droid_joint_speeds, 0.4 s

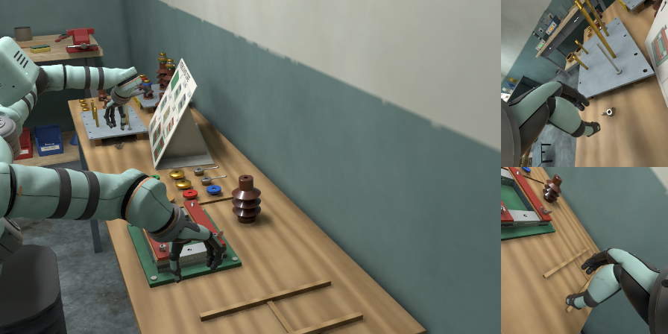R joints 48 136 -37 127 132 -37 14, 448 -371 952, 0 0 -100, 97 26 0, 53, tips 12 7 104, 18 72 105, 3 72 105. L joints 105 98 -100 75 -144 119 -104, 472 645 895, 0 0 -100, 50 -87 1, 34, tips 13 -16 105, 17 -62 105, 3 -63 105. Torso joints 123. Base. Camera 250 -1147 1493, 34 85 -40, 93 -37 -2

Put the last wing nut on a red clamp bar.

[0.00, 0.00, 0.00, 0.00, 0.00, 0.00, 0.00, 0.35, 0.000, 0.000, 0.000, 0.000, 0.000, 0.000, 0.000, 0.000, 0.000, -0.26, -0.31, -0.01, -0.64, 0.24, 0.01, 0.20, 0.57, 0.000, 0.000, 0.000, 0.000, 0.000, 0.000, 0.000, 0.000, 0.000, 0.000, 0.000, 0.000, 0.000]
